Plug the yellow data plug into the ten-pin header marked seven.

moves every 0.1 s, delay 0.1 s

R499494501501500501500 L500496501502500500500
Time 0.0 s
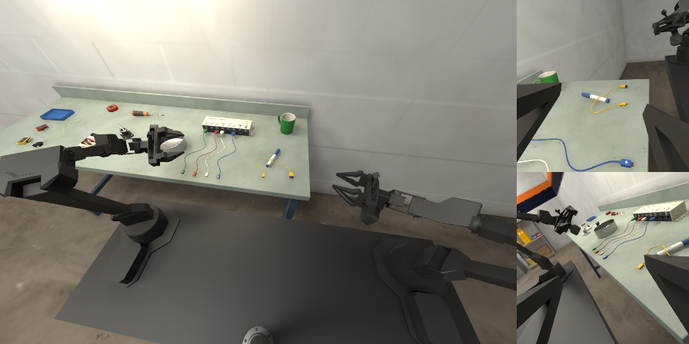C551 R560611331414508550550523583066 L432610370599508512509538408066

R496497504502498497500 L502496501504500504500
R491502510504496490500 L505496501508500511500
R485507516507493482500 L510497500513501520500
R480511520511490475495 L513497500517502527495
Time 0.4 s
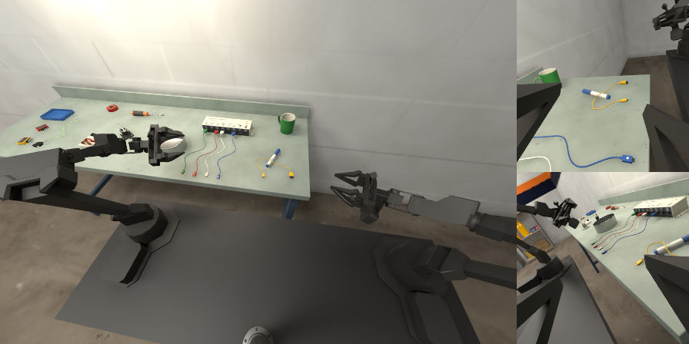C551 R558613332413516547549517586066 L433610370598516513505543410066

R477515520514486470500 L515498501520502531500
R476517520517484468500 L517499502523502533500
R476518519520482467500 L519499502526502532500
R476517519522481467496 L521498503528503531496
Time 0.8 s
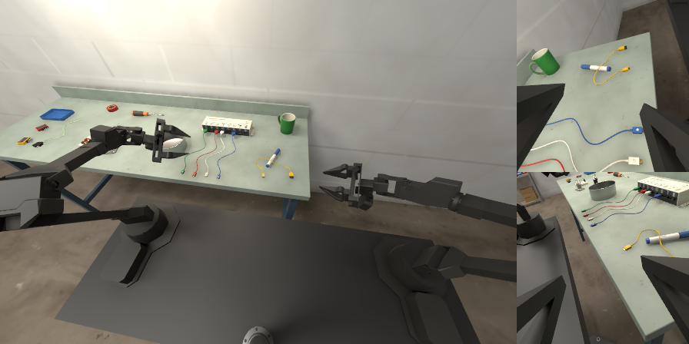C551 R552621338416539537536490593061 L438613369587546517485558420061

R476517519523480468500 L522497503530503529500
R478516520524480469500 L524496504532505526500
R480516520524479471500 L526499504533507523500
R481514519524478471496 L528503503533509521496
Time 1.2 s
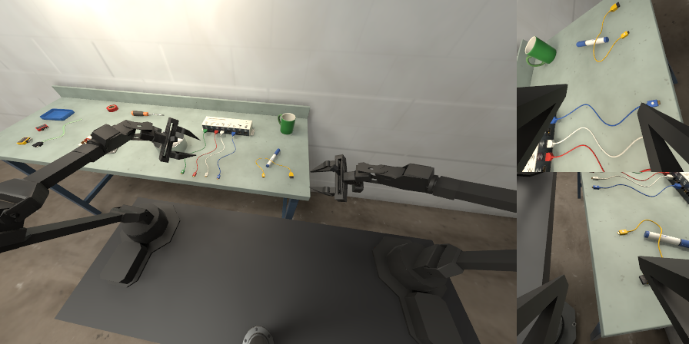C551 R545629343428562530502458591053 L446616369569565531458571444053

R482513518524477472500 L530507503533511519500
R483513517524476471497 L533511501532514518497
R485513517524475471500 L535512501531516517500
R486513517523476471500 L539510501530518516500
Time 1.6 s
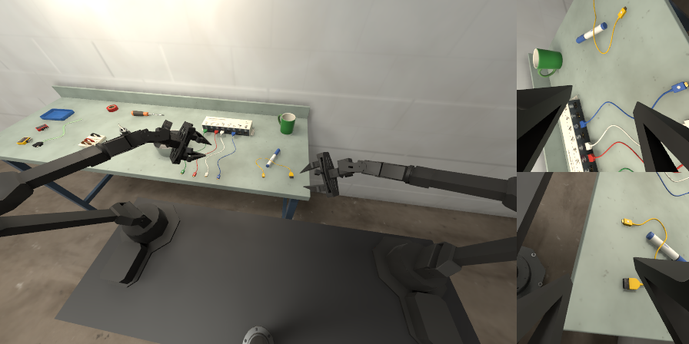C551 R542636347441575530469445578050 L454619369562566542439574472050

R487512518523476470500 L541506501528520516500
R488511518523477470496 L542505500526521516496
R489510517524478469500 L542504501525521518500
R490508516524479469500 L542503502523521520500
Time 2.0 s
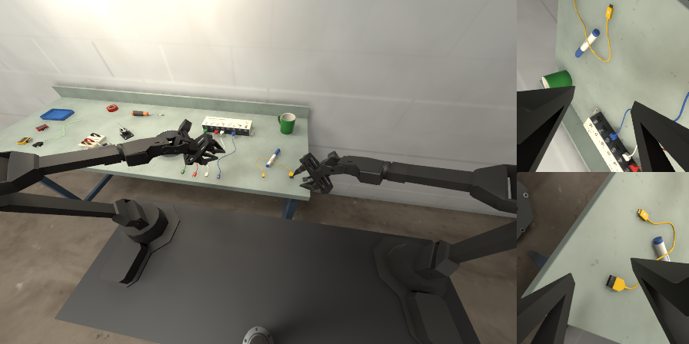C551 R539642352460585535434447553046 L466624369558566547423564505046

R491507516525479468500 L542505501522520522500
R492506515526480468495 L541506501522518524495
R493505515526482468500 L539506501522515524500
R493503514526483470500 L536505501523513523500
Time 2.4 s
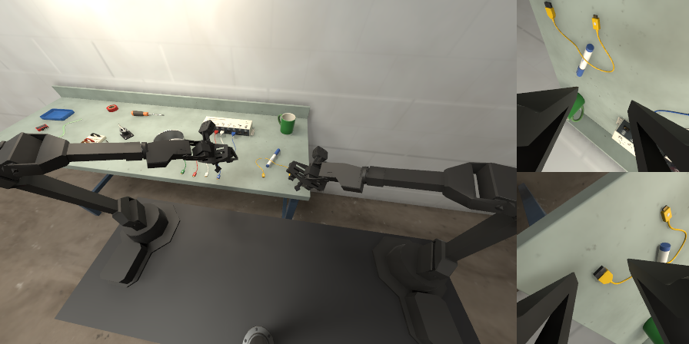C551 R539648356483585550409467525041 L477629369549571551413537533041

R493501513525485472500 L532502501522511520500
R495501511523486476496 L528500501520508517496
R496500508520489480500 L524498501518506513500
R497499506517490484500 L521497501515505510500
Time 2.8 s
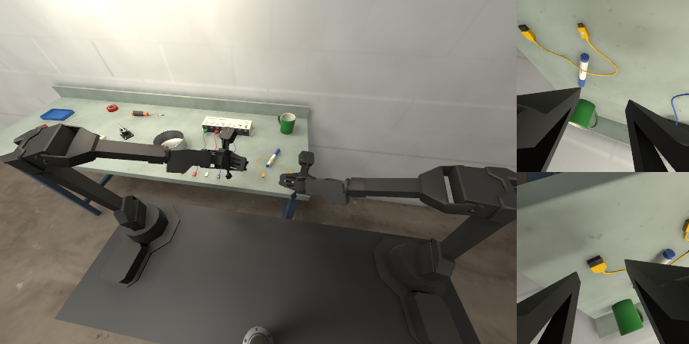C551 R538651359498574568400492506037 L484633369539569561412509546037

R498499504512493488500 L517495502512504506500
hold
R499497501504498497500
hold
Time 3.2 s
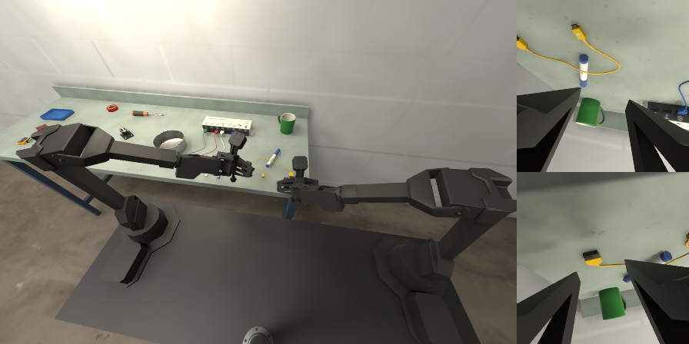C551 R538652360502567574400503500037 L487634369536566566413498549037

hold
R499496504
R500497512502500502500
R502499521
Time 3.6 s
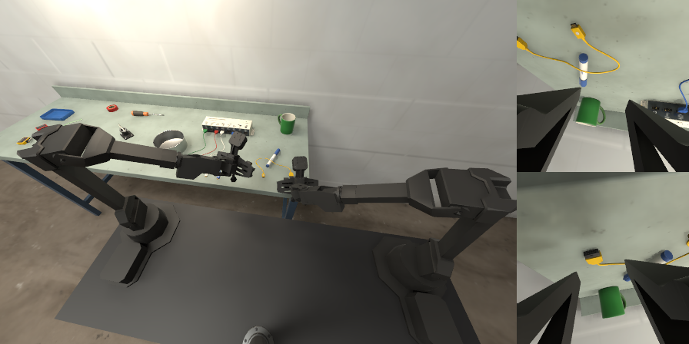C551 R538652361501567575400503499037 L487634369536566566413497549037

R505500531503502503500
R506502535
R504503535504502503500
R502504531
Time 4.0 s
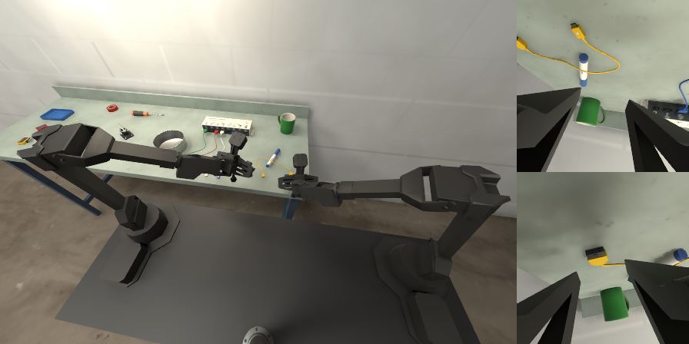C551 R541656368502566575400503501037 L487634369536566566413497549037

R501504527
R499503523503501502500
R498501519
R497498515
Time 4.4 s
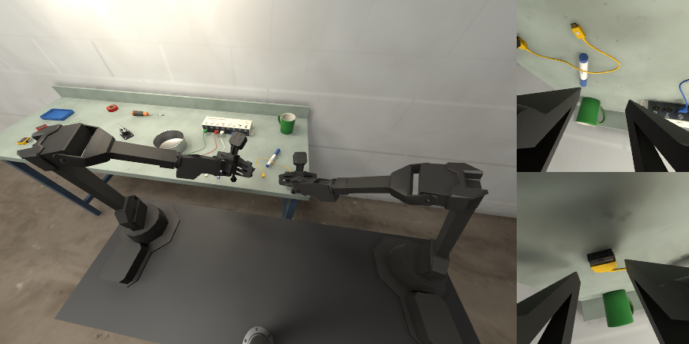C551 R542660375503565576400503502037 L487634369536566566413498549037

hold
L506491500
hold
R496491506502500503463
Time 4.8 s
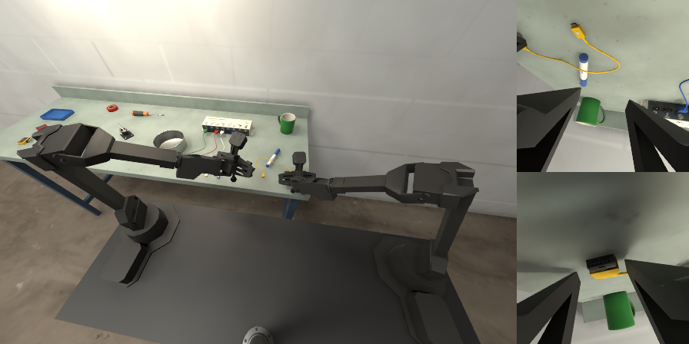C551 R542661376503565576400503502037 L487634369536566566413498549037

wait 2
R497491505502501502500
hold
R497484504501497502500 L507491498
R495474503499492503500 L510491496501501498500
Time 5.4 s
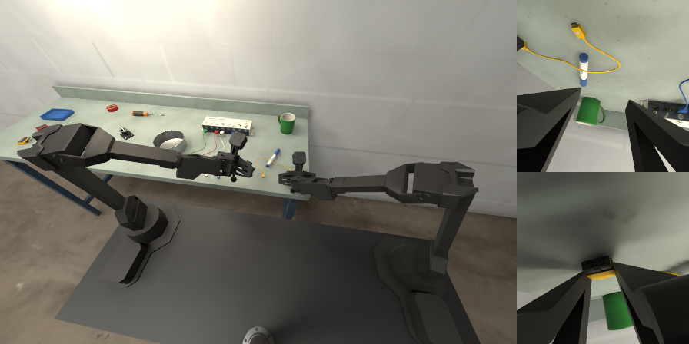C551 R542661376503565576400502501019 L487634369536566566413498549037

R494468502495484503500 L512490494501502498500
R494465501492477503500 L515489492501503497500
R494467503491474503500 L516489491501504497500
R493470504492474503500 L518490491501505497500
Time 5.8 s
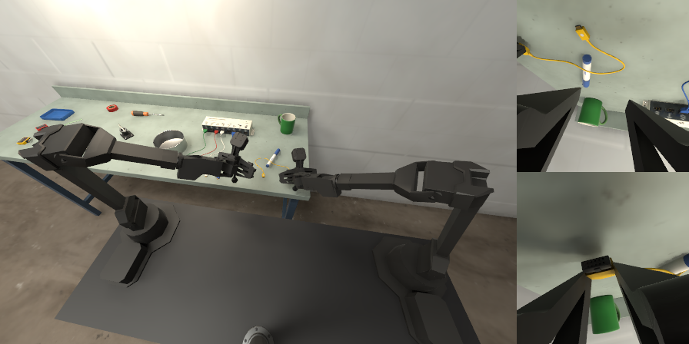C551 R540656375490571570402504482019 L489634367537566566414498550037

R492473505494476504500 L520490490501505497500
R491474505495478504500 L522490489501506497500
R491476506496481504500 L523490488501506497500
R491477506496482504500 L524490488501507497500
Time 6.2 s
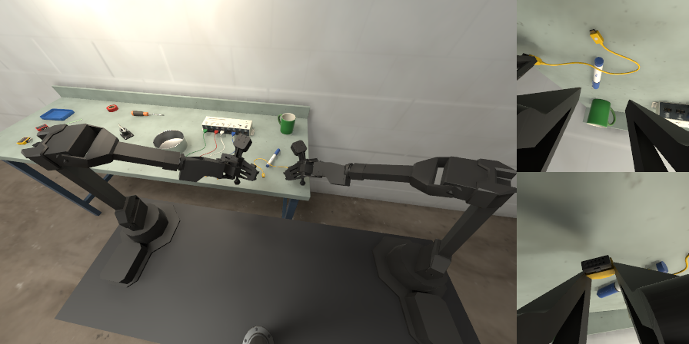C551 R539654375473578556412503453019 L493634364540566564416498554037

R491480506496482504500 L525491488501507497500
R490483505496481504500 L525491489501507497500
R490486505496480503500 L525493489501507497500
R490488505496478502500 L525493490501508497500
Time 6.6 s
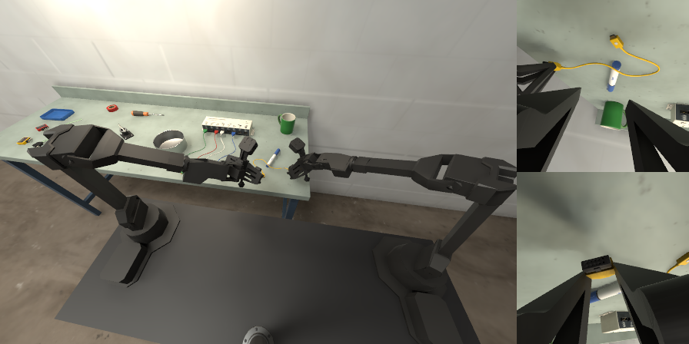C551 R537653375462582542427501431019 L499634361545565561420499560037

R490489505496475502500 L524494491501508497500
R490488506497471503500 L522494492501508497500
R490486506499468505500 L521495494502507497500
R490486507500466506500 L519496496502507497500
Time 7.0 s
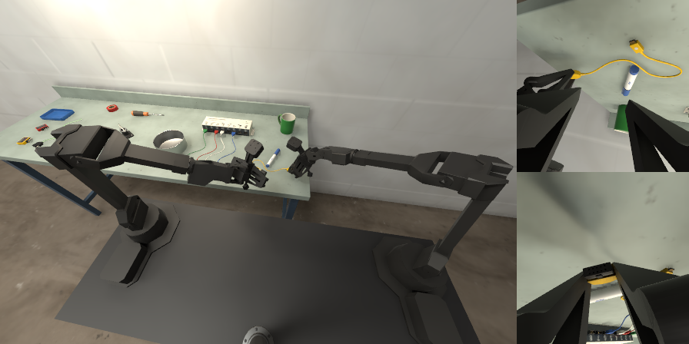C551 R535653375453585526450499414019 L504635359549565558424499565037

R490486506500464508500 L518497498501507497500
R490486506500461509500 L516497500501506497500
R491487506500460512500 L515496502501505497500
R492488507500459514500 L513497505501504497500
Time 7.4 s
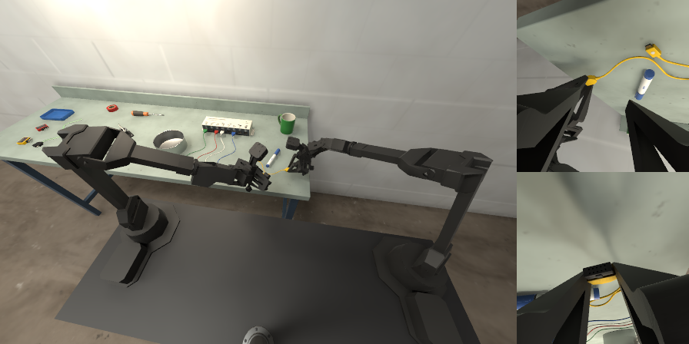C551 R533653375443582502491496401019 L508638357553565555428499570037

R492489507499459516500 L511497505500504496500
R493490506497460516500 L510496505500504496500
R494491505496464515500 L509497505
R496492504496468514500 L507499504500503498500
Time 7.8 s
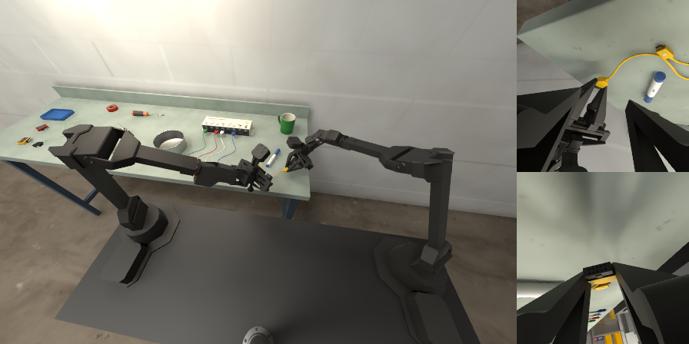C551 R531653376437573471536495407019 L510639358556564552432501573037

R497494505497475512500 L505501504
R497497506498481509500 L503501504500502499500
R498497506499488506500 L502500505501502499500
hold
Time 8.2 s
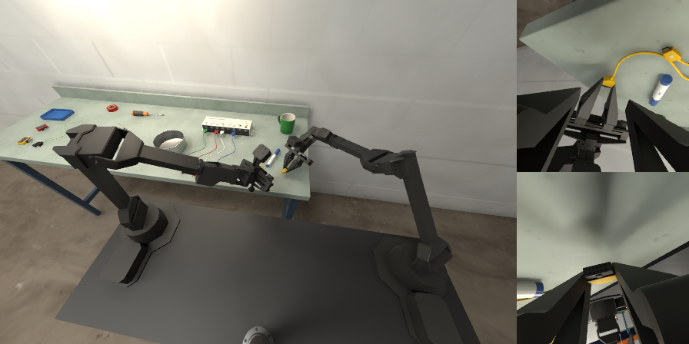C551 R530655376441564451561494421019 L511641358558565550434501575037

R499491505502497504500
hold
hold
R499491505503500503500
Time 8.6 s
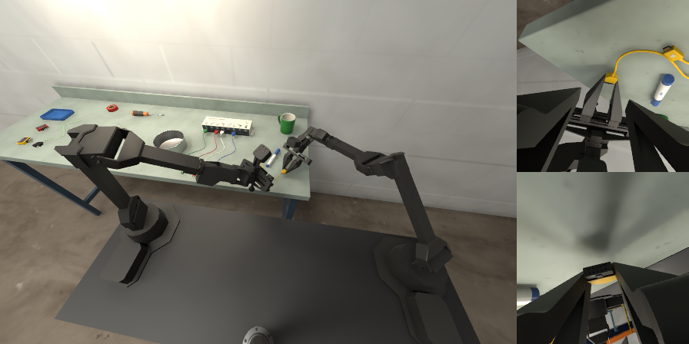C551 R530656376442563447564495423019 L512641359558564550434501576037

R499494505505500505500
R499497504506501505500
R499500503505501505500
R500497503505501504500
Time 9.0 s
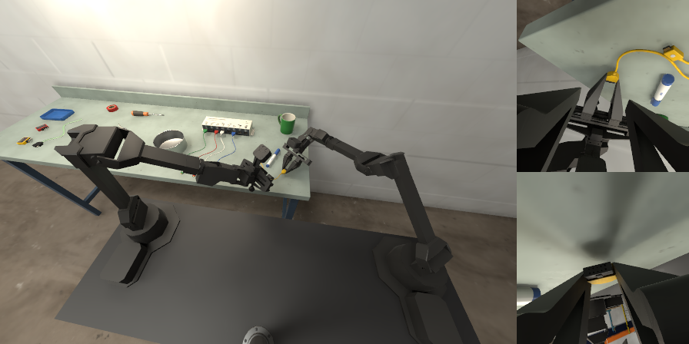C551 R530659376441562449564499423019 L511641359558564550434501576037

R500495503505501504500
R500496503
hold
hold
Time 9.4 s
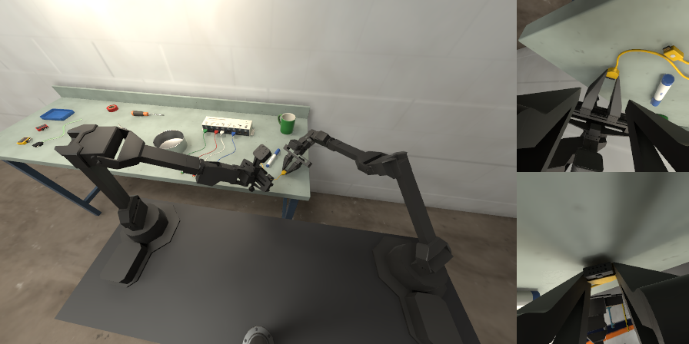C551 R530658376439561450564502423019 L511641359558564550434501576037

R499491503503500501500
R498486502503499502518
R498485502
hold
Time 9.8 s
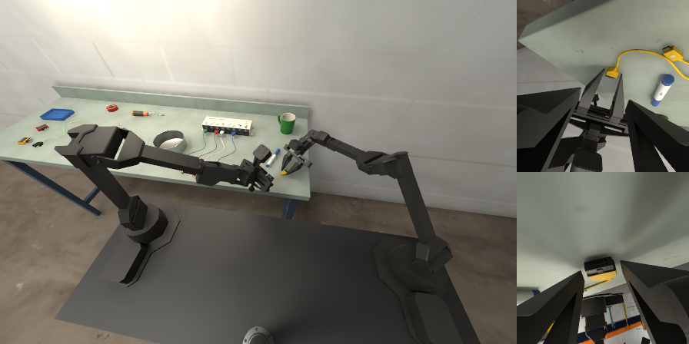C551 R530658377438561451564502423037 L511641359558564550434501576037

hold
R498483502503500502500
R502470503503503503500
R508455504503507503500
R517441507502517504500
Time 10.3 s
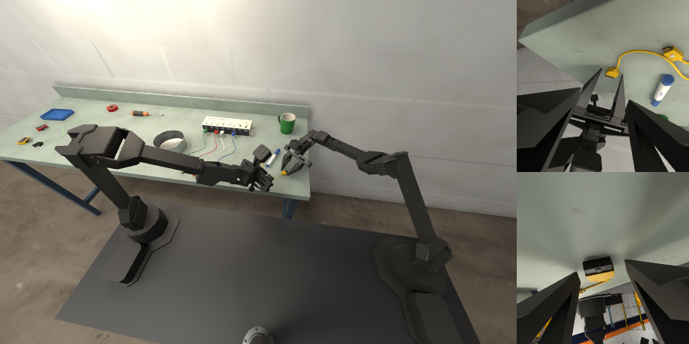C551 R531658376438561450564501423037 L511641359558564550434501576037

R527434511502527504500 L502497503
R536437513502534504500 L508501508
R542442513502535504500 L516505515500500498500
R542448510502530504500 L523507520501501497500
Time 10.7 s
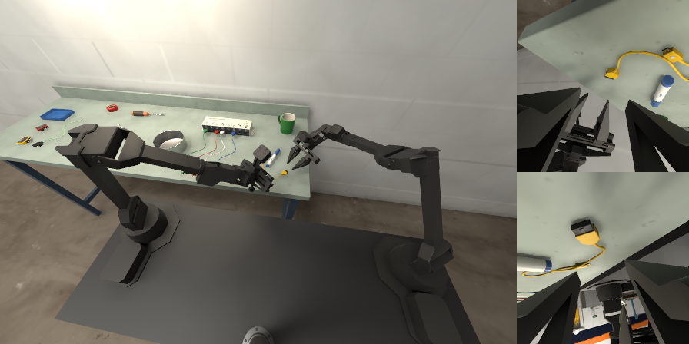C551 R539644378427560468541501409037 L512643359557565550435500576037

R540454507502523503500 L526507522
R535461504502515503500 L523506519
R528467502502509502500 L520504515
R519474500 L515499511
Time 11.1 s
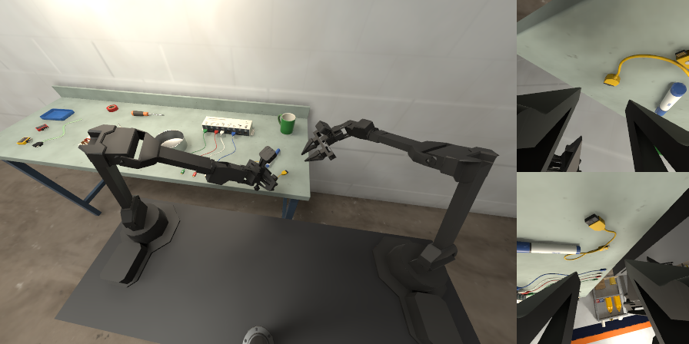C551 R552634380420559487518501402037 L518649365558565549435500576037

R510479500
hold
hold
L510491510501500497500
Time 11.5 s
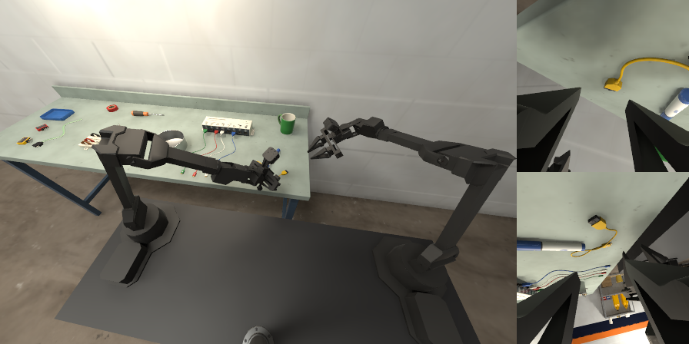C551 R554633380420559488516501401037 L519651366558565549436500576037

L513494517501501497500
L518496526501502498500
L520498533
L522501535501502498500
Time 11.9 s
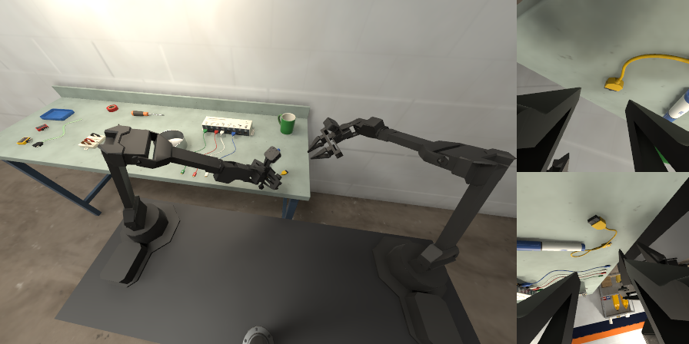C551 R554633380420559488516501401037 L522652369559565548437499578037

L523504532501503498500
L522506526501503498500
L520507519501503498500
L517504513
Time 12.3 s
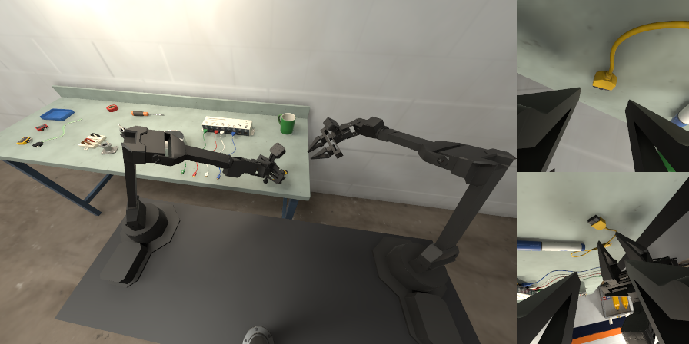C551 R554633380420559488516501401037 L527657378559566547439498580037

L514501509
L511496507
hold
hold
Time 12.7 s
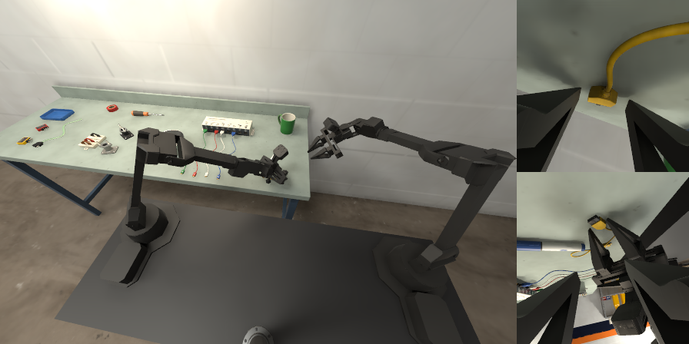C551 R554633380420559488516501401037 L530661380560566545441498581037

L505489506501500497500
hold
L505489505501500497463
hold
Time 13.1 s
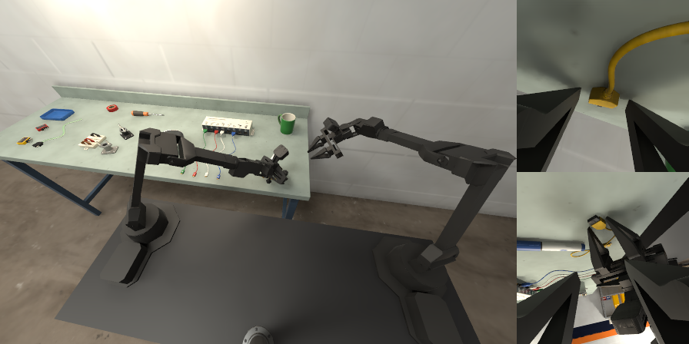C551 R554633380420559488516501401037 L530661380560566546441498581020

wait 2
L504487503
L498475502501499497500
L488462503501498497500
L468450505502494496500
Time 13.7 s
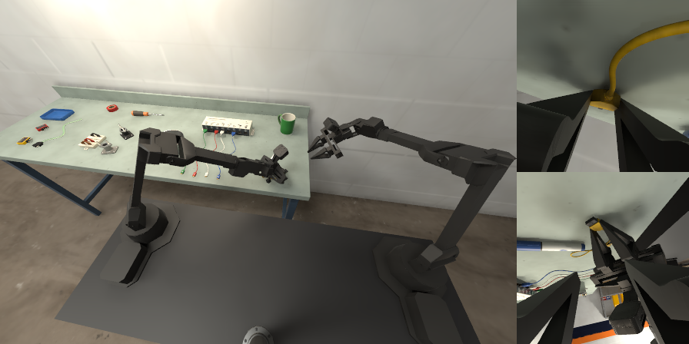C551 R554633380420559488516501401037 L529661380559566546441498581019

L449443509502488495500
L433449516503483494500
L425459523504480495500
L423469529505478496500
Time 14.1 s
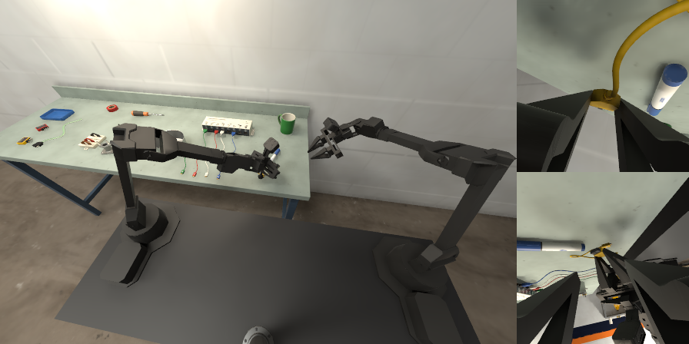C551 R554633380420559488516501401037 L511649383554564555429500570019

L424476535505476497500
L428482541505474497500
L432487548505473498500
L439493556505472498500
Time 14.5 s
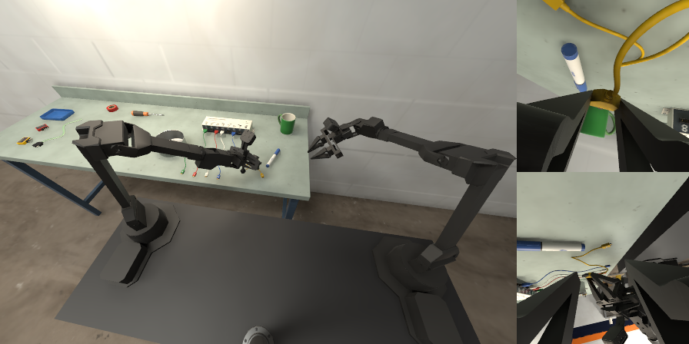C551 R554633380420559488516501401037 L489647394538562569413499549019

L446499563504472498500
L458505567504475499500
L471510570503479499500
L485507565503486499500
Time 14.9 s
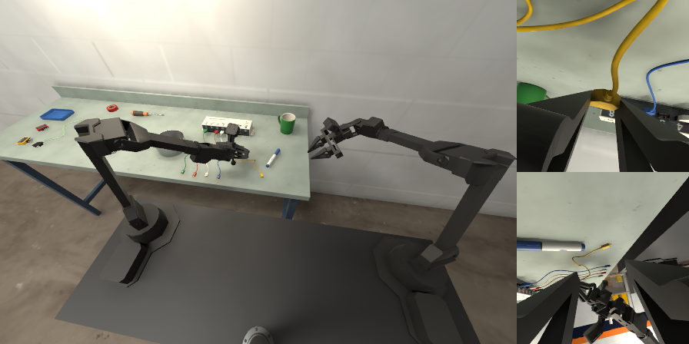C551 R554633380420559488516501401037 L474649411519560578403497525019

L494504558
L501500547502496498500
L505496537
L506493525
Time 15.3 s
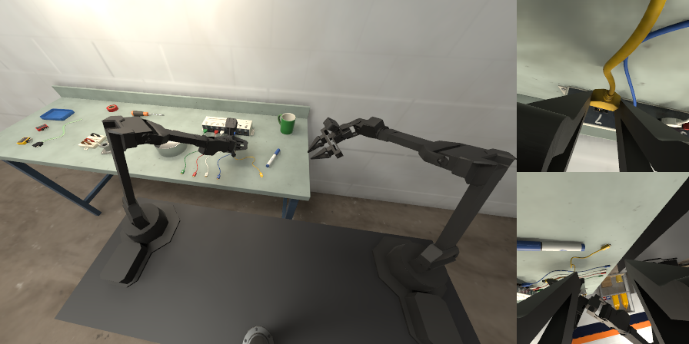C551 R554633380420559488516501401037 L471654427511560579401497516019

L505491516
hold
hold
hold
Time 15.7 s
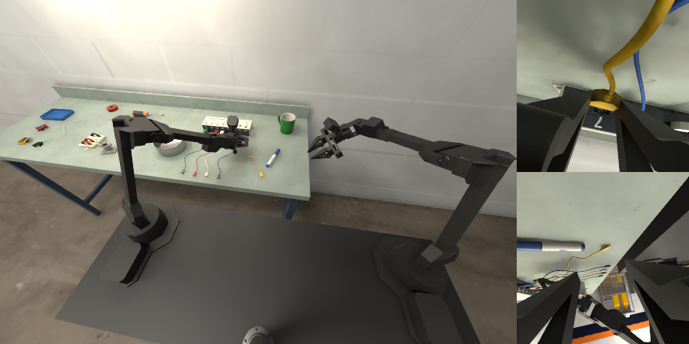C551 R554633380420559488516501401037 L472655430511560579401497515019

L502489516501499498500
L502490526500499498500
L501490533499498497500
L499490534
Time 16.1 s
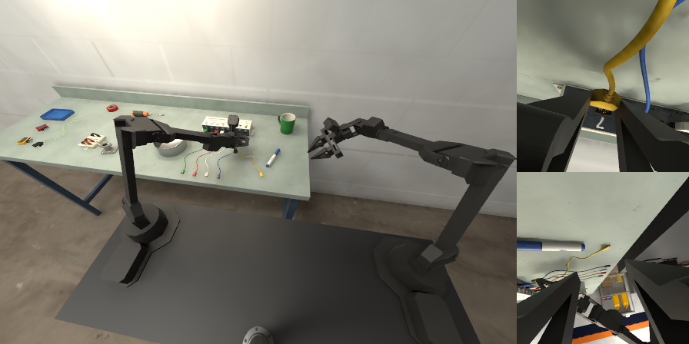C551 R554633380420559488516501401037 L472655433511561579401497516019

L500489528500498496500
L501489521
L502488514
hold
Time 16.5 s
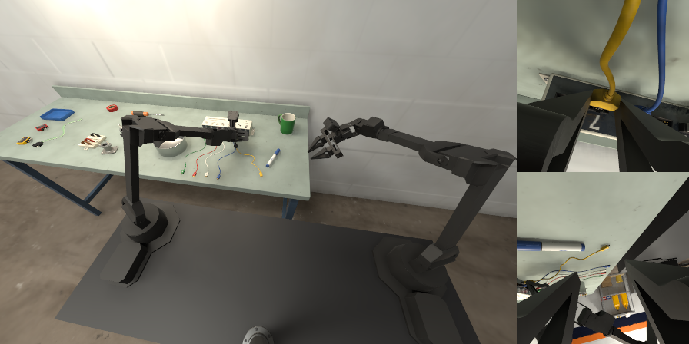C551 R554633380420559488516501401037 L471655440510563577401499514019

hold
L502488507
hold
hold
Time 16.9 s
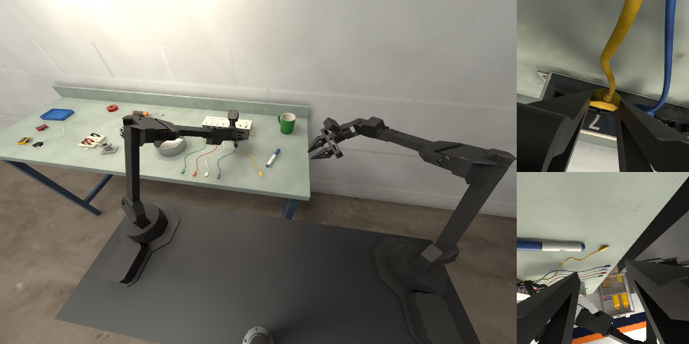C551 R554633380420559488516501401037 L472655441510563577401500514019

hold
hold
hold
hold
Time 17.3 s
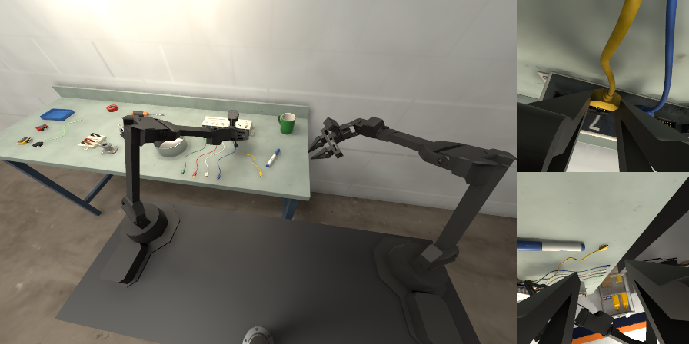C551 R554633380420559488516501401037 L472655441511563577401500514019

hold
L502488509
L502487512
L501487513
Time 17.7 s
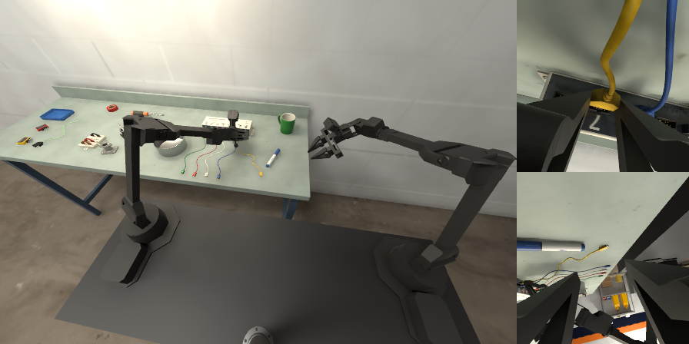C551 R554633380420559488516501401037 L472655441511563577401500514019

L500487512
L499486512
L498485512503499499500
L497484512
